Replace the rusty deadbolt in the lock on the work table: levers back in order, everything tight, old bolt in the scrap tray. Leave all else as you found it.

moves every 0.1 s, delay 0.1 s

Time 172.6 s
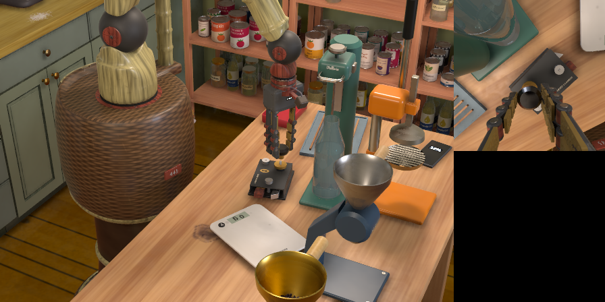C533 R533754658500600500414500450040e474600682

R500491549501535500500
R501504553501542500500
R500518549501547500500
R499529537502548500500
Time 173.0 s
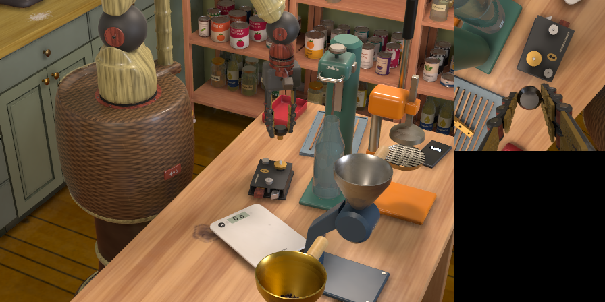C533 R534753677500600499400500499040e474599691

R499535522502547499500
R499535509501542499500
R498532502501536499500
R499525500501526499500
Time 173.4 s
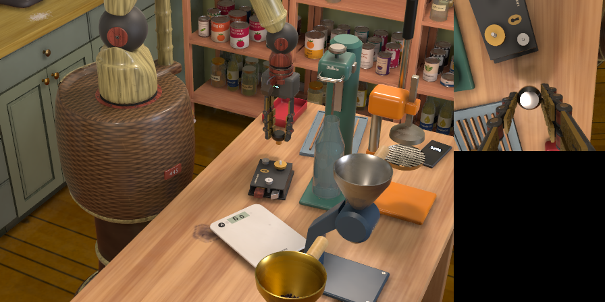C533 R534767685500600500418500558040e485607692

R499518500500513499500
R498510500
R498504500500500500500
R498500500
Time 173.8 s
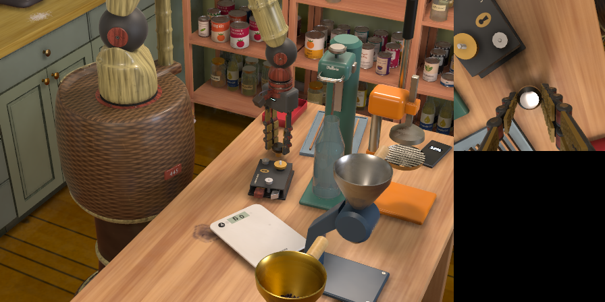C533 R534774685500600500429500571040e488610691

hold
hold
R499498500
hold
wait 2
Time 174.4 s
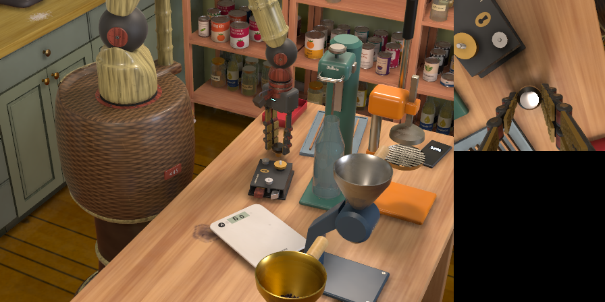C533 R534774685500600500429500571040e488610691

R498499500500500500520
hold
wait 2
R499498500
hold
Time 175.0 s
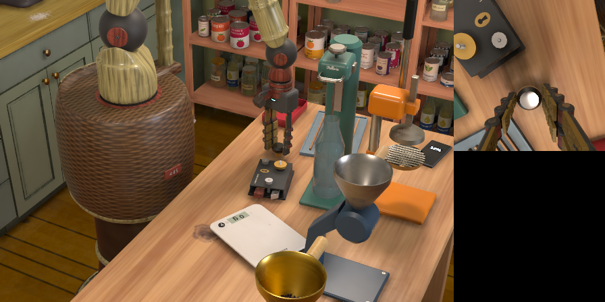C533 R534774685500600500429500571051e488610691

hold
hold
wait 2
R498494500
R498489500
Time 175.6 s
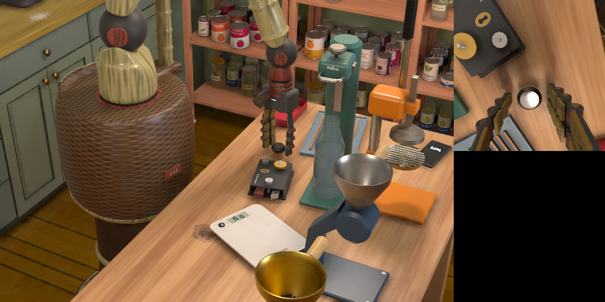C533 R534774685500600500429500571060e488610691

R498484499
R498481500
R499477500
R499475499500502500487
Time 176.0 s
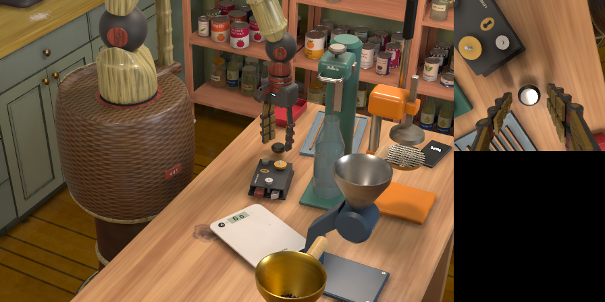C533 R534768685500600500429500571060e483605692

R499477491500510500500
R498482482500520500500
R499488472500531500500
R498493466500540500500
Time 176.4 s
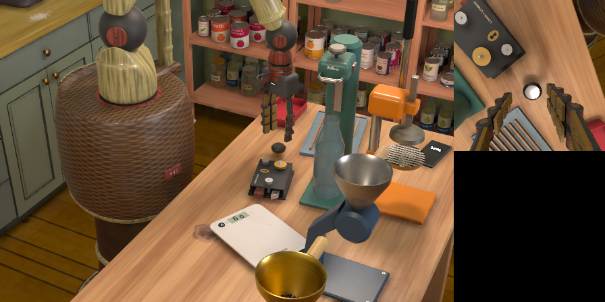C533 R534759680500600500444500583056e477601690

R497497463500546500500
R497498463500549500500
R497499465500550500500
R498500468499548500500
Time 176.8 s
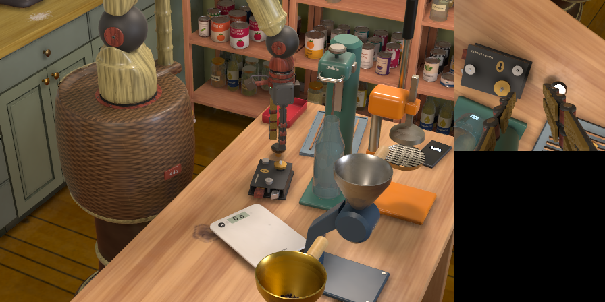C533 R533759666500600501506499600047e477602683

R498502475499544500500
R498503482499538500500
R499501490500524500500
hold
